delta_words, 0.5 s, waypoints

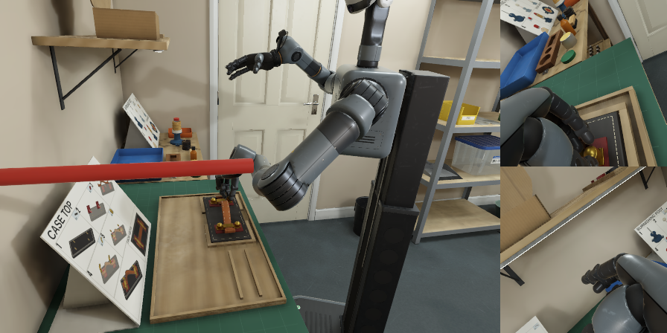R -24 110 1179, -50 40 -77, -82 5 57, 96, tips 17 -13 122, 29 106 123, 6 107 125, -18 107 121. L -56 565 1063, 2 100 -1, 60 -2 -80, 14, tips 16 -33 123, 25 -63 125, 6 -63 125, -13 -41 62. Base. Camera 1440, 2 38 92, 100 -5 0

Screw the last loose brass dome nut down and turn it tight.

R down 1 away 1 tipaway 0 L up 1 away 2 tipnear 1 ccw 59 tipleft 1 close 1t500500500i500501500m500501500r500500504 B500500499
